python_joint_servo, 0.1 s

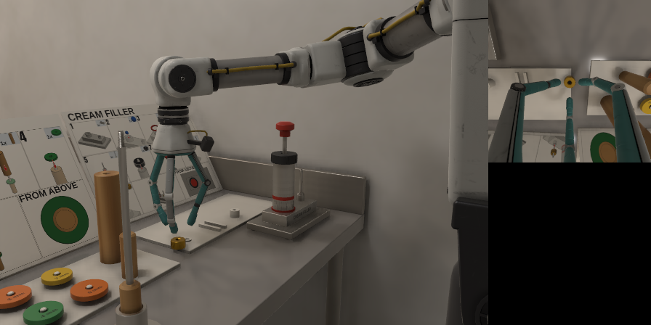R joints 69 43 -82 98 73 -85 -8, 594 -220 61, 0 0 -100, 47 88 0, 43, tips 0 -28 200, 25 14 200, -24 14 200. Torso joints 459. Base. Camera 1 391 371, 56 -80 -22, -82 -57 0
arm.servo_j([1.198, 0.758, -1.430, 1.709, 1.274, -1.492, -0.141])
arm.gripper.move(0.043)
arm.move_thumb(0.000, -0.028, 0.200)
arm.move_index(0.025, 0.014, 0.200)
arm.move_middle(-0.024, 0.014, 0.200)
torso.move(0.459)
base.move(0.000, 0.000, 0.000)

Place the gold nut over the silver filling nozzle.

arm.servo_j([1.193, 0.758, -1.432, 1.707, 1.268, -1.485, -0.142])
